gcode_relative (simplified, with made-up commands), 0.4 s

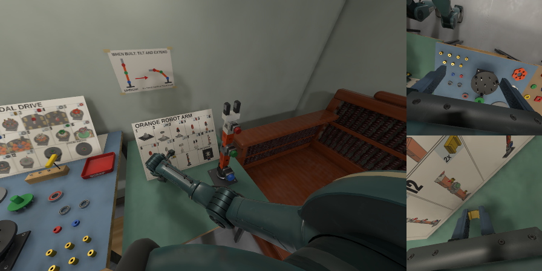R 562 -29 17, 29 -18 -94, -52 -86 0, 20. L 274 393 379, 0 0 -100, 0 100 0, 110. Base. Head -22 38. Camera 109 -32 622, 73 -29 -62, -37 -93 0

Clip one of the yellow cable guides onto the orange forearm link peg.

T1 G91 G1 X-0.9 Y-1.1 Z77.7 A-0.1 B-0.6 C0.1 S0.4
